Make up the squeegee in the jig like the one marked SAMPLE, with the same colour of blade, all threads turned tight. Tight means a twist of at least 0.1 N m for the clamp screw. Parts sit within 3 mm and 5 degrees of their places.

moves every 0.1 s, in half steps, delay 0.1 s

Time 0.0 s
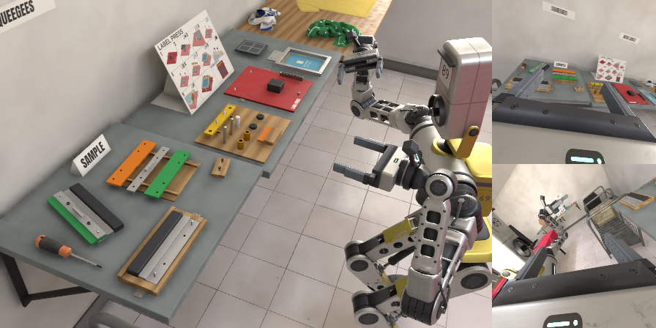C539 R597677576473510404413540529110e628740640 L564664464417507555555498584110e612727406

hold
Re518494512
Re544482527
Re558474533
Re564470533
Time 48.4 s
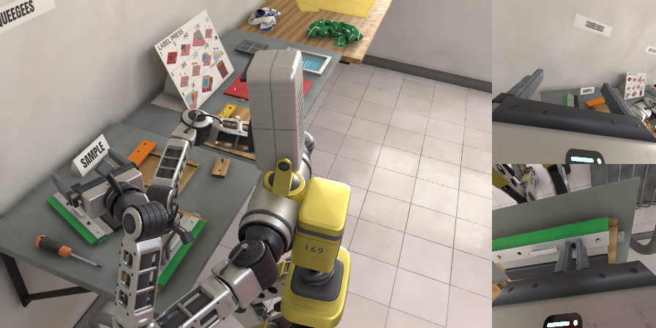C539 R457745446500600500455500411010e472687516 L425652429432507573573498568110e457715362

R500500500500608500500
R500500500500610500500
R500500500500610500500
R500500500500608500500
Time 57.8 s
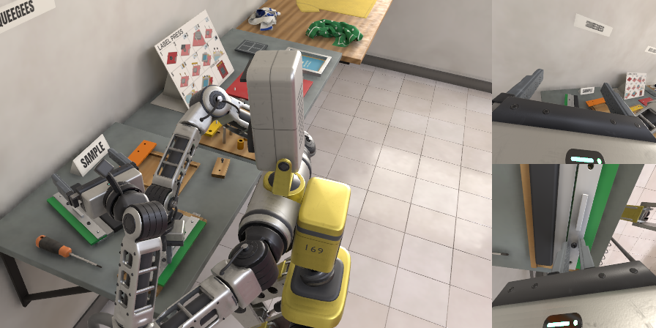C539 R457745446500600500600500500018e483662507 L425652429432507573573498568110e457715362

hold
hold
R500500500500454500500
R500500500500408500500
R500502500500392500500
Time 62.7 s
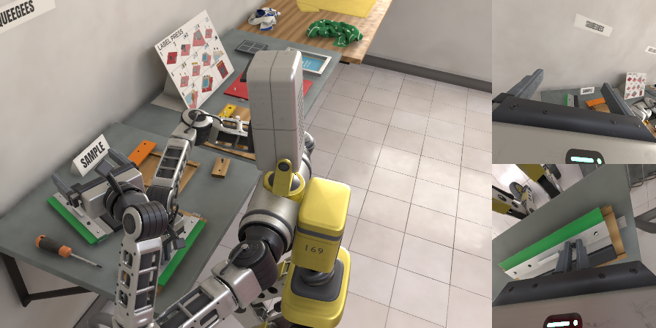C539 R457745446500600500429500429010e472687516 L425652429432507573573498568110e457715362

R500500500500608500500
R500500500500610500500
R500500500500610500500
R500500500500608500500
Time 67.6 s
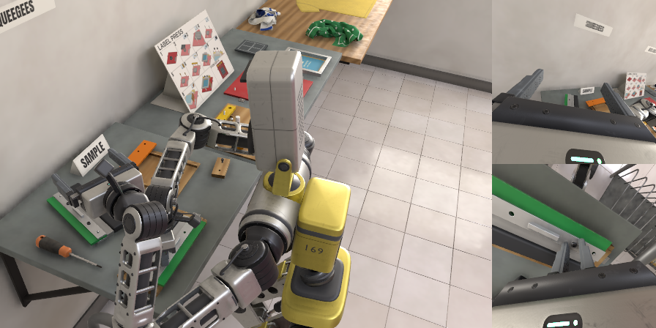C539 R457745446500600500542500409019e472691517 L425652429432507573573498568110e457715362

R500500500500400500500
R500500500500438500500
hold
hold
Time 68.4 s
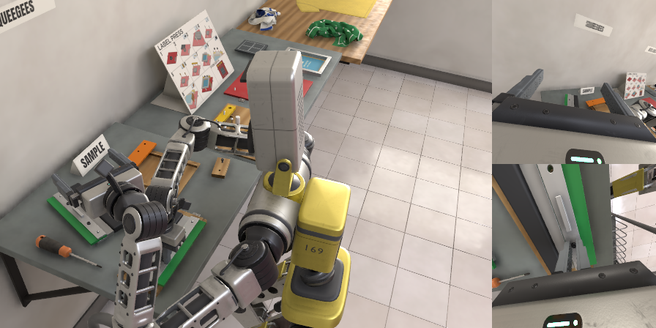C539 R457745446500600500590500457010e471693516 L425652429432507573573498568110e457715362

R500500500500508500500
R500500500500546500500
R500500500500588500500
R500500500500604500500
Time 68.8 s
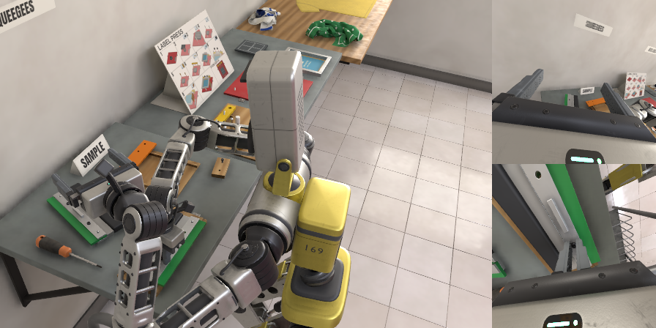C539 R457745446500600500577500436010e471693516 L425652429432507573573498568110e457715362

R500500500500608500500
R500500500500608500500
R500500500500608500500
R500500500500608500500
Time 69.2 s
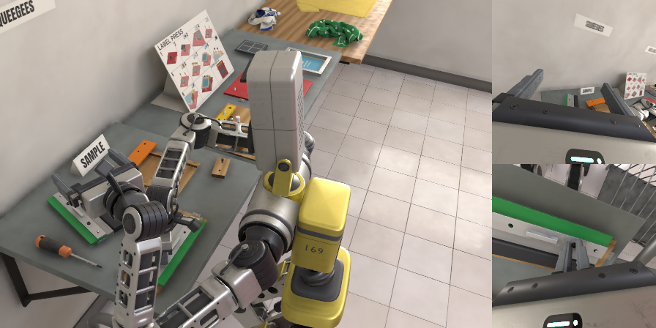C539 R457745446500600500505500400010e472691517 L425652429432507573573498568110e457715362

R500500500500608500500e504480498
R500500500500608500500
R500500500500608500500
R500500500500608498500
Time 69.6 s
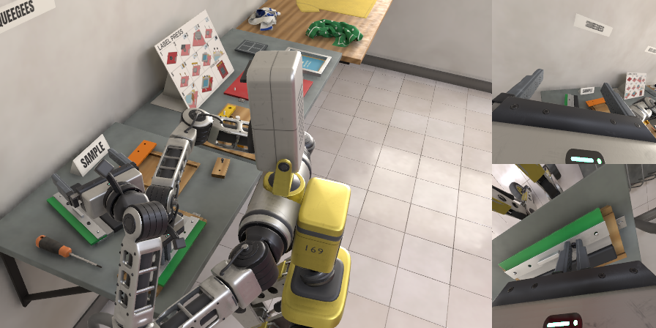C539 R457745446500600500429500429010e472687516 L425652429432507573573498568110e457715362

R500500500500608498500
R500500502500610500500
R500500502502610500500
R500500500502608500500
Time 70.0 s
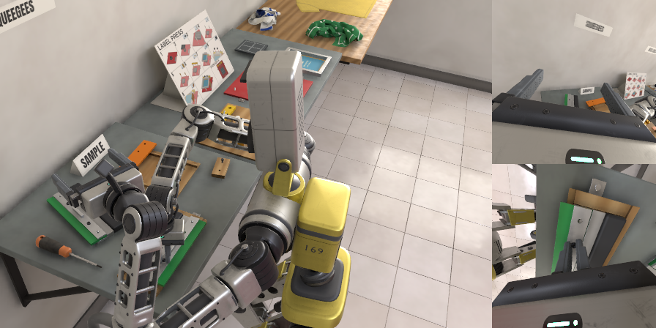C539 R457745446500600499400500505010e473684516 L425652429432507573573498568110e457715362

R500500500500608500500
R500500500500608500500
R500500500500608500500
R500500500500608500500e509474493
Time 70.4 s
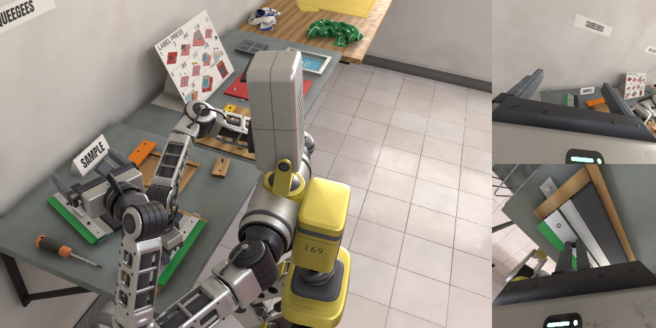C539 R457745446500600500436500577010e474680515 L425652429432507573573498568110e457715362

R500500500500608500500
R500500500500608500500
R500500500500608500500
R500500500500608500500
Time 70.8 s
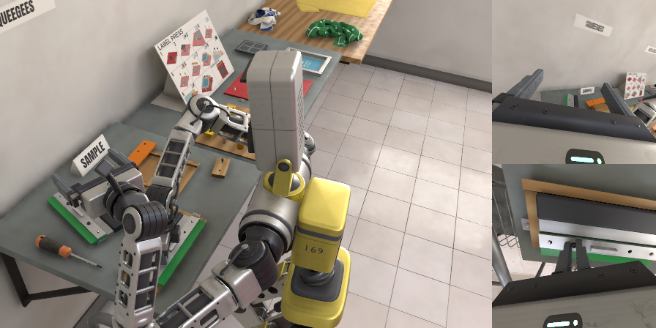C539 R457745446500600500514500599010e476675514 L425652429432507573573498568110e457715362

R500500500500608500500
R500500500500608500500
R500500500500608500500
R500500500500608500500
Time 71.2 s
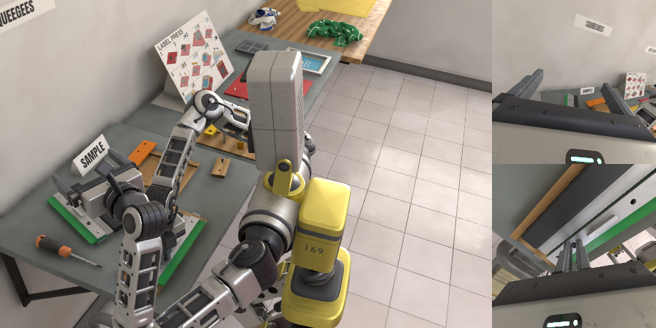C539 R457745446500600500583500556010e479669511 L425652429432507573573498568110e457715362

R500500500500600500510
R500498498500562500508
R500498498500522500500
hold
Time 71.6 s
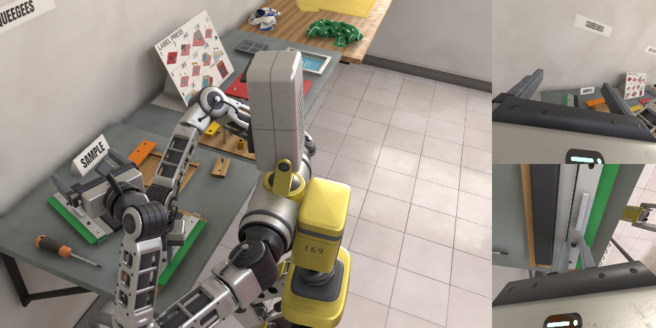C539 R457745445500600500600500500018e482664508 L425652429432507573573498568110e457715362

hold
hold
R500500502500456500500
R500500502500414500500
R500500500500402500500
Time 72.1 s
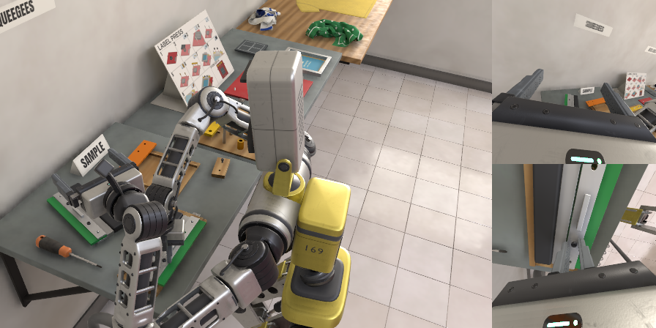C539 R457745446500600500599500513018e481665509 L425652429432507573573498568110e457715362

R500502500500402500500
R500500500500400500500
R500500500500400500500
R500500500500400500500
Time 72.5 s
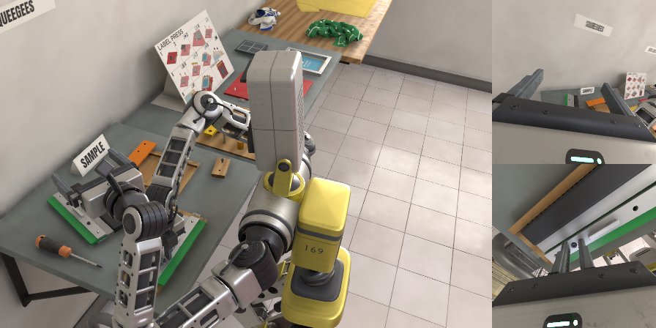C539 R457745446500600500562500578018e478671512 L425652429432507573573498568110e457715362

R500500500500400500500
R500500498500402500500
R500500500500402500500
R500500500500400500500
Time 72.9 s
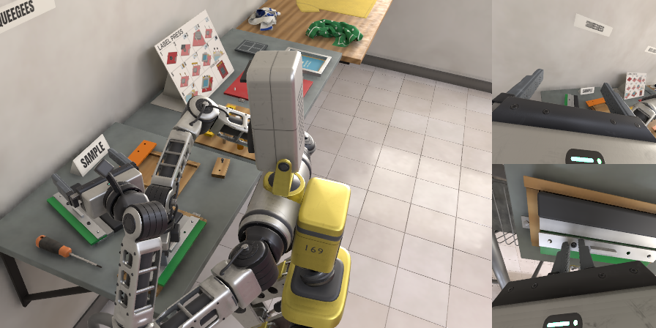C539 R457745446500600500491500600018e476676514 L425652429432507573573498568110e457715362

R500502500498400500500
R500500500498400500500
R500500500500400500500
R500500500500402502500
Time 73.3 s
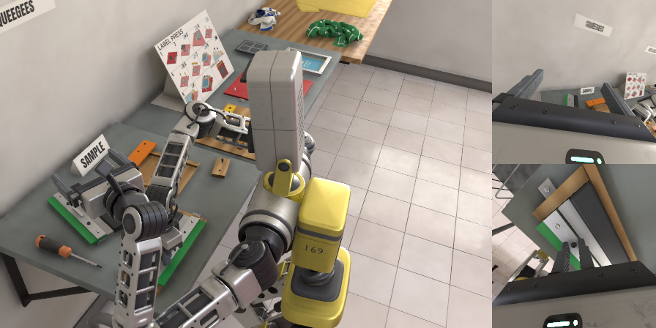C539 R457745446500600499424501565018e474681516 L425652429432507573573498568110e457715362

R500500500500402500500
R500500500500400500500e496512500
R500502498500400500500
R500500500500400500500
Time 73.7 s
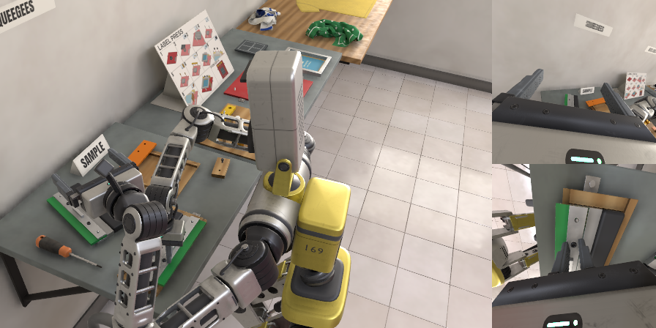C539 R457745446500600500400500495018e473684516 L425652429432507573573498568110e457715362

R500500500500400500500
R500500500500402500500
R502500500500408500500
R500500500500442500500
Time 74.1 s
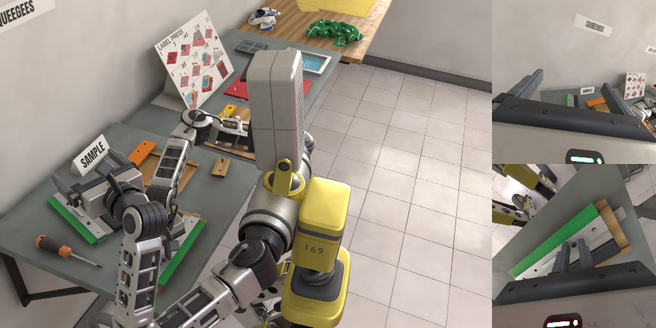C539 R457745446500600500432500427018e472688516 L425652429432507573573498568110e457715362

hold
R500500500500498500500
R500500500500500500482
hold
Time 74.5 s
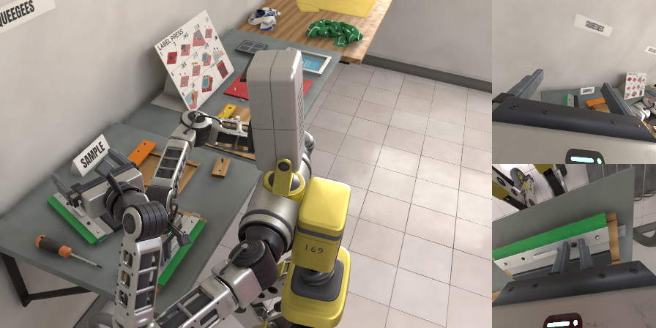C539 R457745446500600500453500412018e472689516 L425652429432507573573498568110e457715362

hold
hold
R500500500500508500500
R500500500500544500500
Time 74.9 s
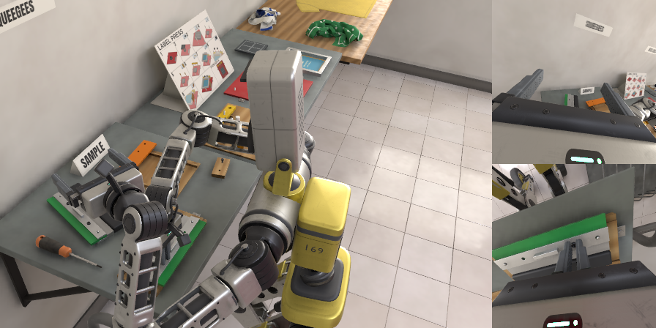C539 R457745446500600500453500412010e472689516 L425652429432507573573498568110e457715362

R500500500500580500500
R500500500500596500500
R500500500500598500500
R500500500500600500500e506478497
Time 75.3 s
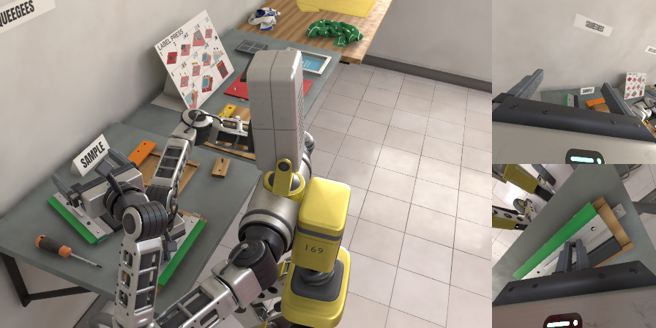C539 R457745446500600500415500447010e472687516 L425652429432507573573498568110e457715362

R500500500500600500500
R500500500500600500500
R500500500500600500500
R500500500500598500500
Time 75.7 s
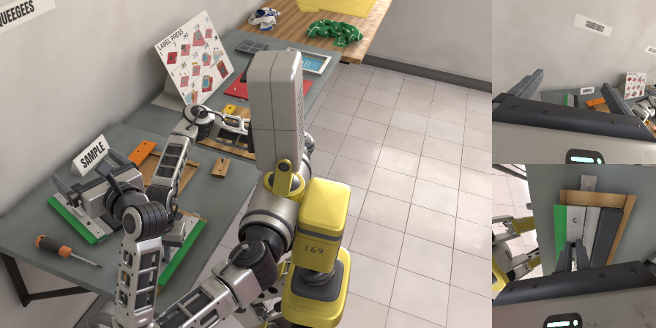C539 R457745446500600499402500520010e474683516 L425652429432507573573498568110e457715362

R500500500500598500500
R500500500500600500500
R500500500502600500500
R500500500500600500500
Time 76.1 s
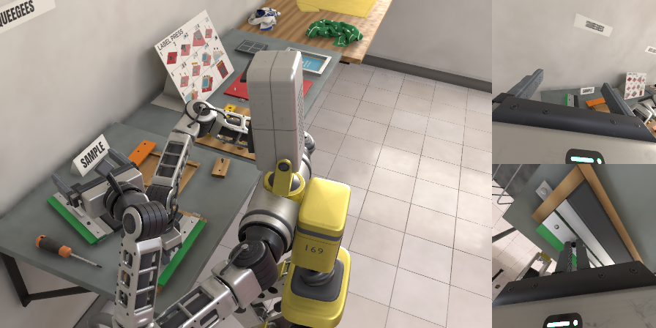C539 R457745446500600499443500582010e475679515 L425652429432507573573498568110e457715362

R500500500500600500500
R500500500500598498500
R500500500500600498500
R500500500500600500500
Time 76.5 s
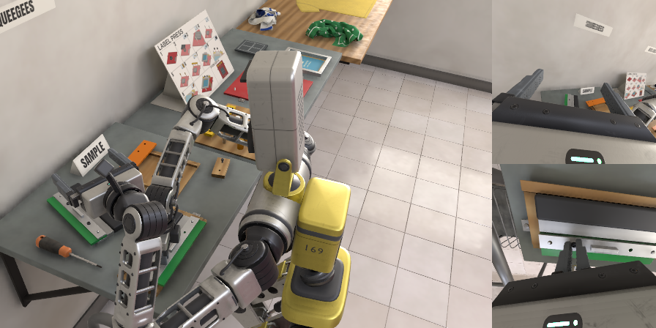C539 R457745446500600500516500599009e476675514 L425652429432507573573498568110e457715362

R500500500502600500500
R500500500502600500500
R500500500500600500500
R500500500500600500500
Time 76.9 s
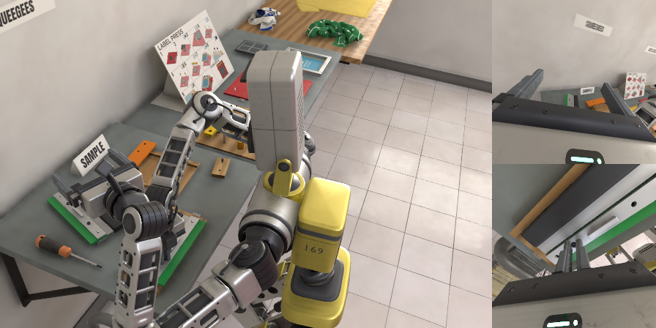C539 R457745446500600500580500560009e479670511 L425652429432507573573498568110e457715362

R500500500500594500510
R500500500500558500509
hold
hold
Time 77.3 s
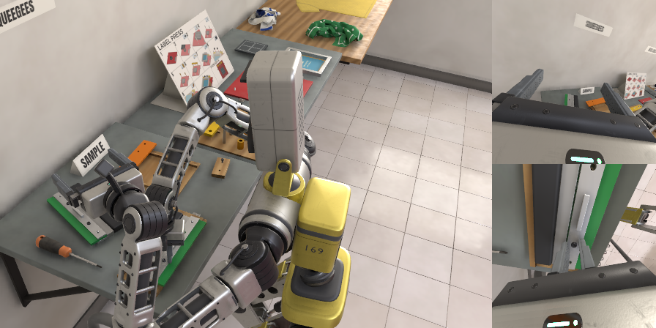C539 R457745446500600500600500501018e482665509 L425652429432507573573498568110e457715362

hold
R500500500500500500500
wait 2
R504482514500484500500
R510464529500466500500
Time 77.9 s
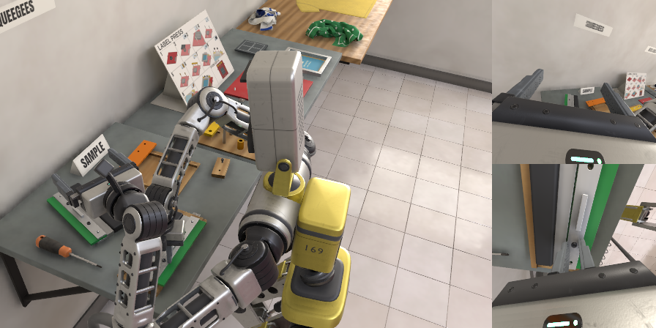C539 R457745446500600500600500502018e482665509 L425652429432507573573498568110e457715362

R516454550500450500500
R522452566500436500500
R526466583500432500500
R530486597500432500500
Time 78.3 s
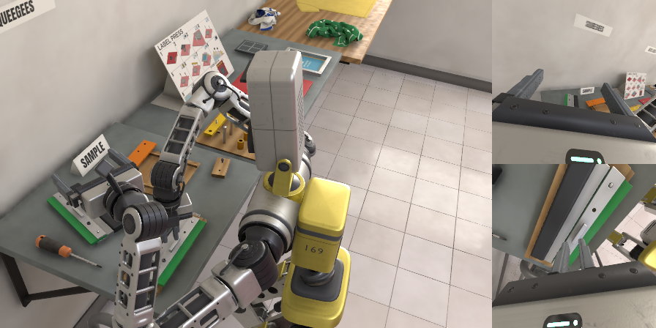C539 R461735458500600499591500542018e484661522 L425652429432507573573498568110e457715362

R533498603500434500500
R533502603502434500500e533512603
R533502603502434498500e540516600
R533502603502434498500
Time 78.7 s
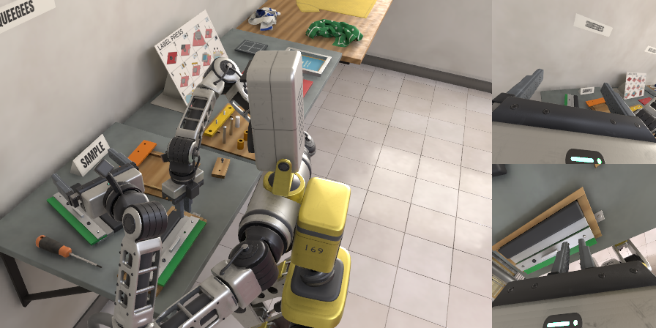C539 R468734481500600499558501582018e490663545 L425652429432507573573498568110e457715362

R533504603502434500500
R530504601500434500500
R530504599500430500500
R530506595502426500504
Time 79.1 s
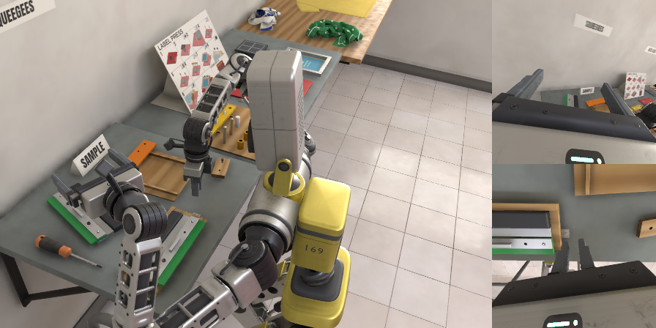C539 R475735504500600499510501599018e502670568 L425652429432507573573498568110e457715362

R529508593502424500500
R529508591502422500500
R529508591502422500500e590544548
R527508591502422498505e591542537
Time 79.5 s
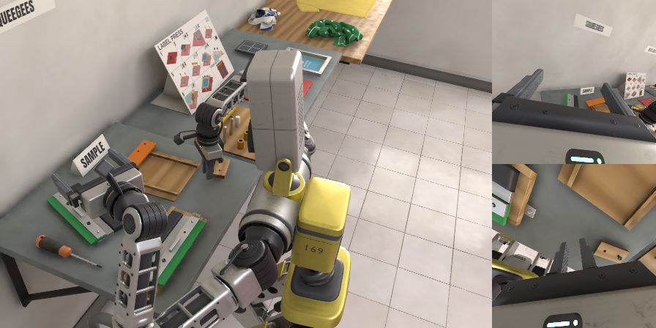C539 R482736524499600499453500588022e520681583 L425652429432507573573498568110e457715362

R529510591502422498500e594546531
R529510591500424500500e593546519
R526508585500428500500
R521508574502436500503
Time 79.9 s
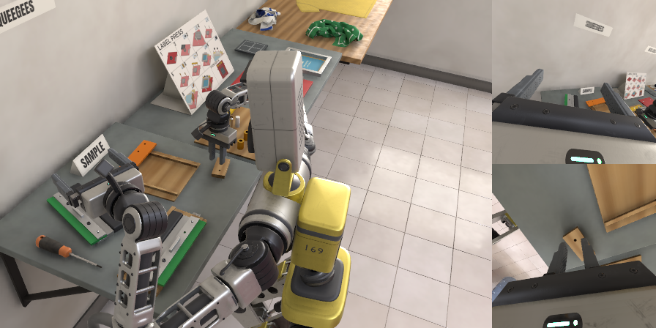C539 R489738544500600499412500548027e542691590 L425652429432507573573498568110e457715362

R515506557502452500500
R511504539502468500500
R506502519502482500500
hold
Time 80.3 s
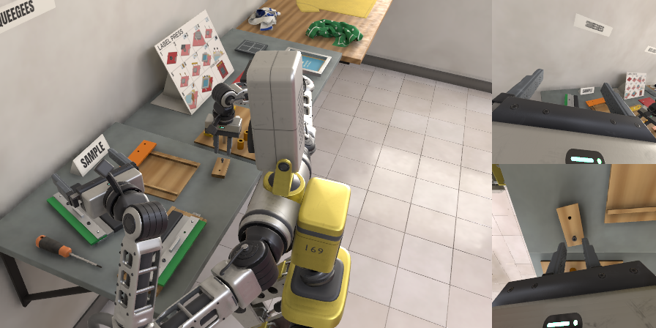C539 R492739556500600500401500517030e554697590 L425652429432507573573498568110e457715362

hold
hold
hold
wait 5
R500516500498500500495
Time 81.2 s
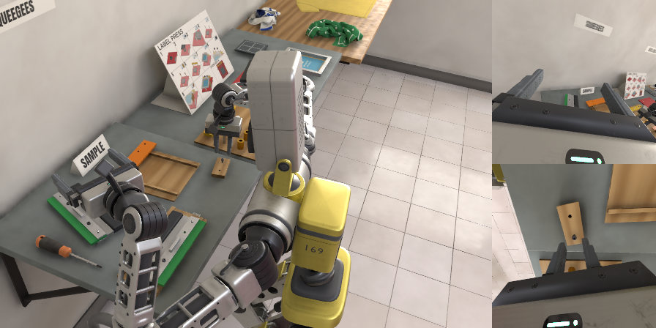C539 R492739556500600500401500516030e554697590 L425652429432507573573498568110e457715362

R498530500498500500494
R500530502
R500524500
R500520500
